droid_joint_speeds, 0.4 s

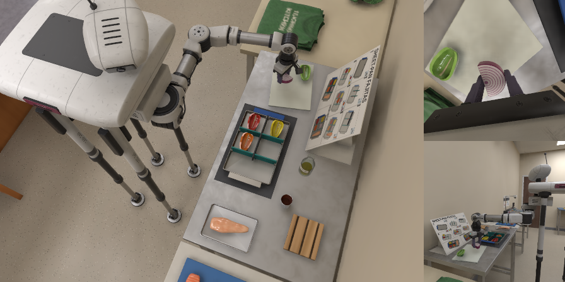R joints -97 94 91 88 86 89 32, 580 451 68, 1 0 -100, -39 -92 0, 43. Torso joints 651. Base. Camera 722 -508 1361, -23 38 -90, 93 37 -8

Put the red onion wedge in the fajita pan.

[0.00, 0.09, -0.09, 0.52, -0.10, 0.03, -1.70, 0.64, -0.001, 0.000, 0.000, 0.000]
